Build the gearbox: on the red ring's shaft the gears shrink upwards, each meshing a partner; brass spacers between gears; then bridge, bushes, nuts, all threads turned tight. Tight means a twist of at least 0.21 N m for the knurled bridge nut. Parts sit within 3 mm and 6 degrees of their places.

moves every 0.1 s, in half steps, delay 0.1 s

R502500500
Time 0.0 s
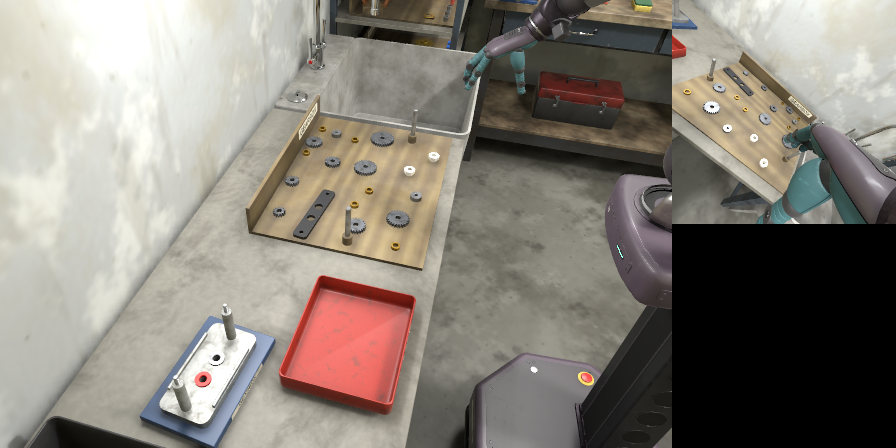C543 R590645522500600500402500520096t515488623i521606624m504606625r487607622l472604602e638545450

B504500500
B516501500
B531501500
B544501500
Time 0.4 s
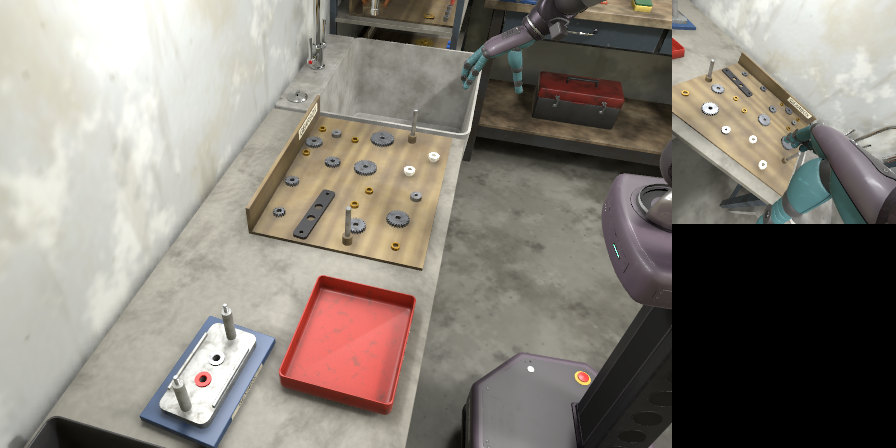C543 R585645523500600500402500520096t515488623i521606624m504606625r487607622l472604602e632545451

B553502500
B557502500
R500498498 B555502500
B549502500
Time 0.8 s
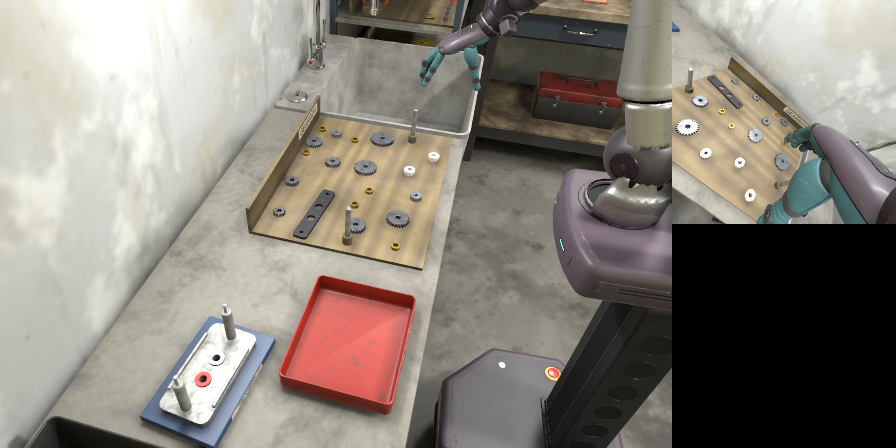C543 R560645527500600500402500520096t515488623i521606624m504606625r487607622l472604602e608545455

B539502500
B526501500
B511500500
hold
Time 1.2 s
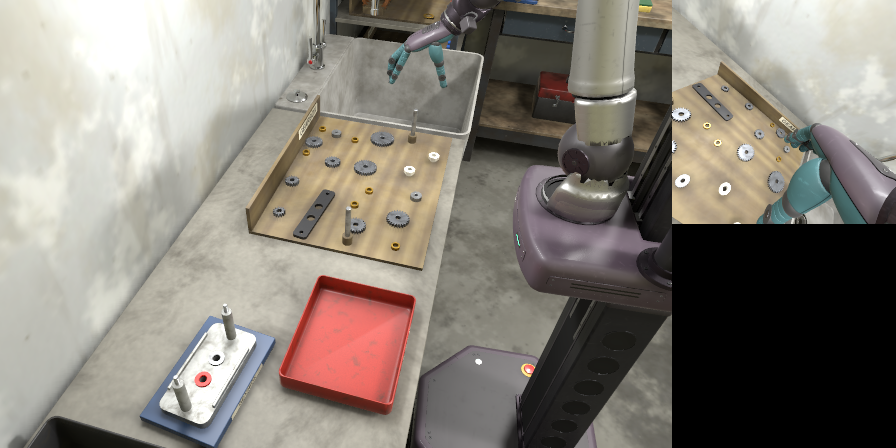C543 R547645529500600500402500520096t515488623i521606624m504606625r487607622l472604602e596545456

hold
hold
hold
hold
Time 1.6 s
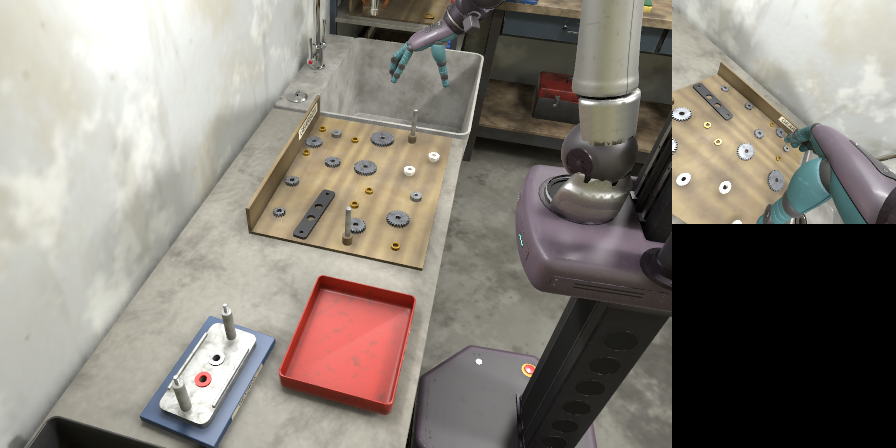C543 R548645529500600500402500520096t515488623i521606624m504606625r487607622l472604602e596545457

hold
hold
hold
Ri499500500m500495500r500499500
Ri497500500m500471496r500482501l500495503
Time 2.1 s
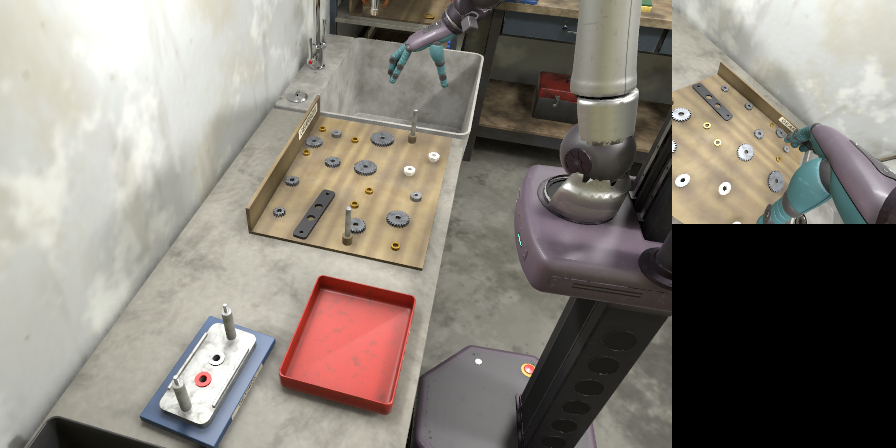C543 R548645529500600500402500520096t515488623i521606624m504605625r487606622l472604602e596545457

Ri495500500m501447477r501452490l503467506
Rm502449460r502439461l507440489
Ri497500500m502471457r502459450l507445459
Rm501491473r501485464l502473455
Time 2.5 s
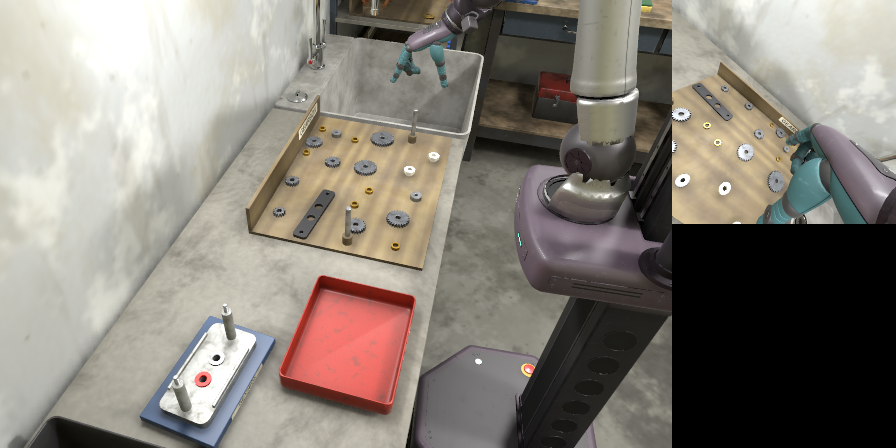C543 R548645529500600500402500520072t515488623i516604624m506545586r489542585l478542589e596545457

Rm500499490r501498482l501496472
Rm500500497l500501491
R500498498t500504501i500493501r500500495l501501496
R495492490500498500500t500512501i500484500
